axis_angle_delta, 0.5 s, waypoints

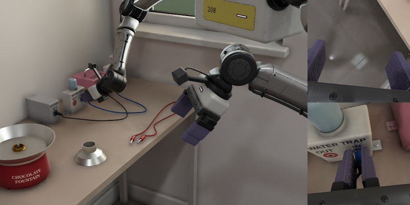R 266 -587 58, 31 -79 -53, -93 -37 0, 12. L 478 263 333, 46 -40 -79, -46 -87 17, 94. Base. Camera 1053 905 769, -55 -73 -41, -79 61 -2

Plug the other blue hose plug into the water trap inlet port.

right position: 0.4 -1.0 0.3; rotation: -0.81 -0.58 -0.02 0.8; gripper: 0.0
left position: 0.3 -0.8 -0.1; rotation: -0.95 -0.30 0.01 0.4
base: 0.0 0.0 0.0
